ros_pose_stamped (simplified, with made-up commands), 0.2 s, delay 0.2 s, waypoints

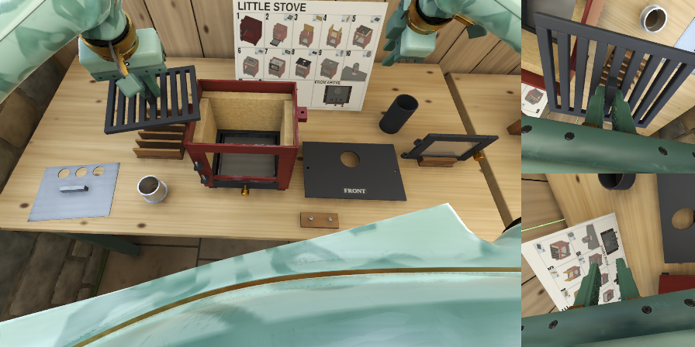R 493 -402 292, 40 -14 -91, -85 31 -42, 23. L 506 105 298, 22 -2 -98, 6 100 0, 12. Base. Head -14 64. Camera 108 -14 654, 43 -11 -90, -25 -97 0
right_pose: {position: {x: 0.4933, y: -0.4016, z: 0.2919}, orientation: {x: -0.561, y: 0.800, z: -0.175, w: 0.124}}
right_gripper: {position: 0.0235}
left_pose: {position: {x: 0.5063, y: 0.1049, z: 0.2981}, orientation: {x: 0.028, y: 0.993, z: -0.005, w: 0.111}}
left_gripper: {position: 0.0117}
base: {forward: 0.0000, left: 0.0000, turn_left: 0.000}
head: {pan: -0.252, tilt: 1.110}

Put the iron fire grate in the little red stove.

right_pose: {position: {x: 0.4931, y: -0.4034, z: 0.2919}, orientation: {x: -0.557, y: 0.802, z: -0.174, w: 0.124}}
left_pose: {position: {x: 0.4791, y: 0.0176, z: 0.2987}, orientation: {x: 0.062, y: 0.992, z: -0.008, w: 0.114}}
left_gripper: {position: 0.0005}
base: {forward: -0.0002, left: -0.0007, turn_left: 0.000}
